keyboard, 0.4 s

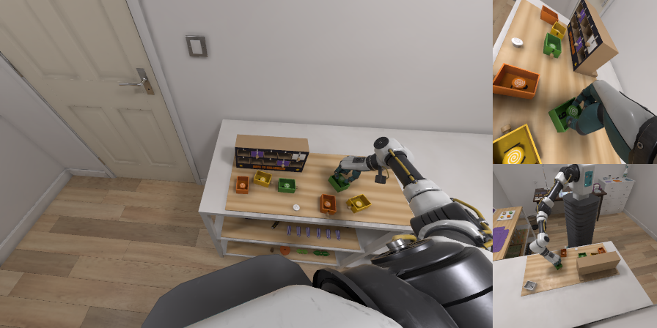R 407 687 463, 0 100 -1, -82 0 57, 11, tips 15 29 124, 15 65 125, 7 44 66, -10 41 59, -21 40 54. Base. Camera 745, 0 78 62, 100 0 0

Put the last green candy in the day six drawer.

> f14 w1 x11
